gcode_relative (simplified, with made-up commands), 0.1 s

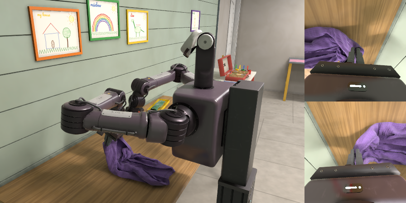R 506 -46 924, 41 15 -90, -91 0 -41, 4. L 498 69 924, 41 -15 -90, 91 1 42, 5. Base. Camera -254 885 1486, 49 -81 -31, -85 -52 0

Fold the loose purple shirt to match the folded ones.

T1 G91 G1 X1.2 Y0.0 Z-0.6 A0.0 B0.0 C0.0 S0.0
T2 G91 G1 X1.2 Y0.0 Z-0.6 A0.0 B0.0 C0.0 S0.0
M100 (base) -8.8 0.0 0.0
